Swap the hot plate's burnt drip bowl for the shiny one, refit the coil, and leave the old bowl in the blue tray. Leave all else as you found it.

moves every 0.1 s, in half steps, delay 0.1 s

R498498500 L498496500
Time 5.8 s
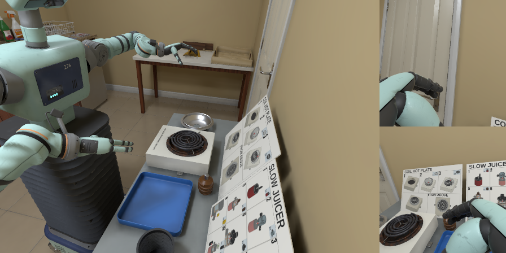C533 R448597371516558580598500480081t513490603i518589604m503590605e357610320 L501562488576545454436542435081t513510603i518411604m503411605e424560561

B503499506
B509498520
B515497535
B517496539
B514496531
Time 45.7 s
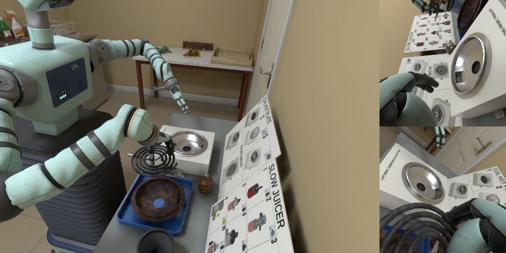C533 R483613380501600498566501575057t513505605i518578607m504569606e414588318 L497619474545589500469515594081t513521598i518401598m503399599e433564556

R525512594498500498500 L500484575
R525514594 L500484573
R525512594500500498500 L500486559
R523512594499500496500 L499490540
R523514594 L499494520500500500500
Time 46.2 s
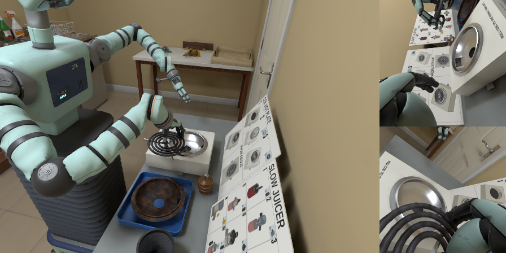C533 R490617407502600497566501575057t513505605i518578607m504569606e429592337 L497615492545589500469516594081t513521598i518401598m503399599e424548559

R524512592498500498500 L497494506
R524512592
R522514592500500498500
R521522584499500496500
R517532568
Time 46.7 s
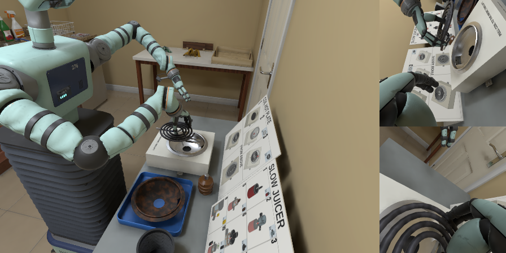C533 R497622430502600496566502575057t513505605i518578607m504569606e437592355 L498615493545589500469516594081t513521598i518401598m503399599e423547559

R510538545i500490501m500498499
R503544520
R499540504
R498526498
R497512496
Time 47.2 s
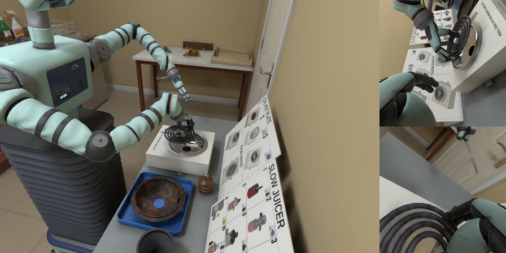C533 R499633439503600496566501575056t513504605i518577607m504569605e438596366 L497615493545589500469516594081t513521598i518401598m503399599e423547559

R498502498
hold
hold
hold
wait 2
R497494494 L497496494
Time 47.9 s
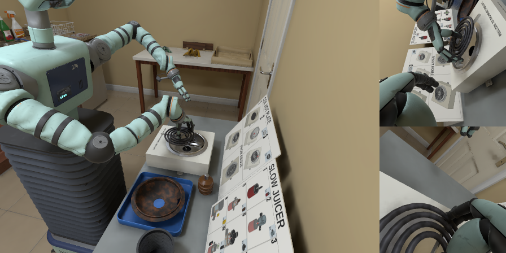C533 R499635439503600496566501575056t513504605i518577607m504569605e437597366 L497615493545589500469516594081t513521598i518401598m503399599e423547559

hold
hold
hold
R498502498
R500506498500500502500
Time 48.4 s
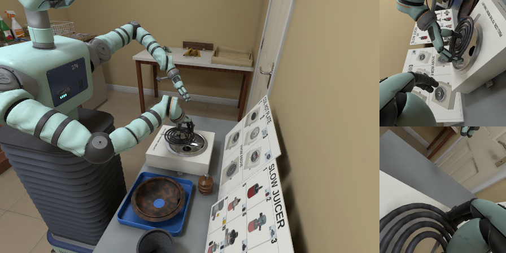C533 R499635438503600496566501575056t513504605i518577607m504569605e437597366 L498615492545589500469516594081t513521598i518401598m503399599e424547559

R504510497
R506510497498502502500
R510506497
R513500494500500500500
R513496494
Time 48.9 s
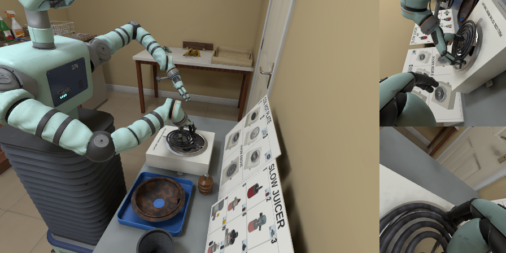C533 R502639438502600495566502575056t513504605i518577607m504569605e437597368 L498615492545589500469516594081t513521598i518401598m503399599e424547559

R513496494
R512496496
R508494497500500500500
Rt502514500i499491501m499500500
hold
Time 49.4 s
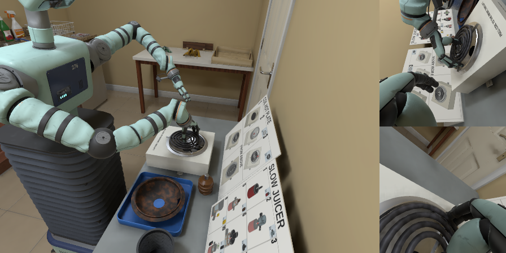C533 R505638437501600496566502575056t513504605i518577607m503569605e438595370 L498615492545589500469516594081t513521598i518401598m503399599e424547559

R498496498
hold
hold
R502494498
R508496497
R513496494
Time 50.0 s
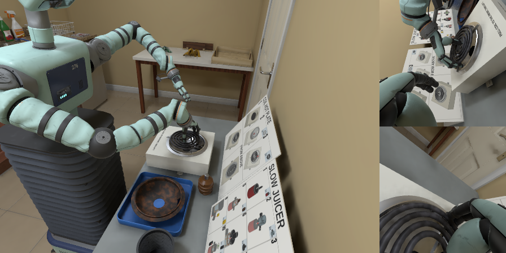C533 R506639437502600496566502575056t514505605i517578607m503569605e438595370 L498615492545589500469516594081t513521598i518401598m503399599e424547559

R517496494
R517498494t498514499i498492501m501499499
R517498492
hold
R507498491t493516499i498495500
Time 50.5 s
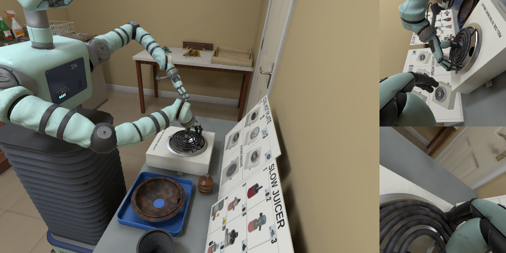C533 R509638437501600496565502576057t519502605i519575608m504568604e439593373 L497615493545589500469516594081t513521598i518401598m503399599e424547559

R495498495
R485498496
R482496498
R482494500t495516499i499490501m500496500
R486494500t497516499i500485500m500494500
